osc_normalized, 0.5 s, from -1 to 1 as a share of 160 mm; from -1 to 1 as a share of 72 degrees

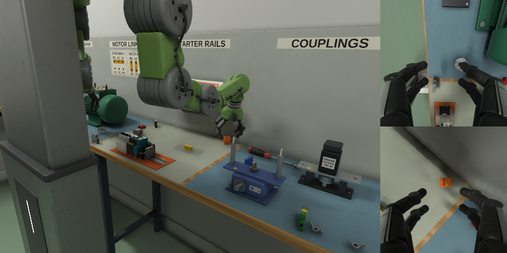R 626 -94 73, 24 23 -94, 68 -74 -1, 62, tips 19 -39 147, 18 39 147, -18 39 146, -18 -39 146. L 293 547 140, 0 0 -100, 100 0 0, 61, tips 19 38 147, 18 -39 147, -18 -39 147, -18 38 147. Base. Camera -328 -606 439, 75 58 -30, 62 -79 1

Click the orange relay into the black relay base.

[0.047, -0.006, -0.023, -0.003, -0.002, 0.010, 0.01, 0.000, 0.000, 0.000, 0.000, 0.000, 0.000, 0.000, 0.000, 0.000, 0.000, 0.000, 0.000, -0.003, 0.000, 0.001, 0.000, 0.000, 0.000, 0.03, 0.000, 0.000, 0.000, 0.000, 0.000, 0.000, 0.000, 0.000, 0.000, 0.000, 0.000, 0.000, 0.000, 0.000, 0.000]
